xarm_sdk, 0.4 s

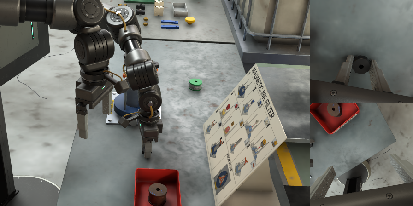R 563 -267 283, 0 0 -100, 0 -100 0, 110. L 603 -2 17, 0 0 -100, -55 83 0, 32. Base. Camera 1039 -1116 947, -30 80 -53, 92 38 5
right.set_servo_cartesian([563.4, -266.5, 283.0, -180.0, 0.0, 0.0])
right.set_gripper_position(850)
left.set_servo_cartesian([602.7, -1.5, 16.6, 179.8, -0.2, -146.3])
left.set_gripper_position(251)
base.move(0.0, 0.0, 0.0)

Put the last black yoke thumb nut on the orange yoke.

right.set_servo_cartesian([563.3, -266.5, 283.0, -180.0, 0.0, 0.0])
left.set_servo_cartesian([589.0, 14.1, 81.1, 180.1, 0.0, -123.7])
left.set_gripper_position(5)
